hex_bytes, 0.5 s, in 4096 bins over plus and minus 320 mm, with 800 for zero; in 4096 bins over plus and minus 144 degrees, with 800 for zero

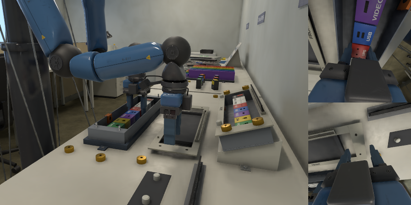R 54 259 596, 0 100 0, -29 0 -96, 60. L -63 283 880, 0 100 0, -96 0 29, 44. Base. Camera 1118, 0 27 96, 100 -2 0

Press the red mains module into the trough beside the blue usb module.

8008008008008008005CB7FF7FF7D77FB7FC8006C6800800800
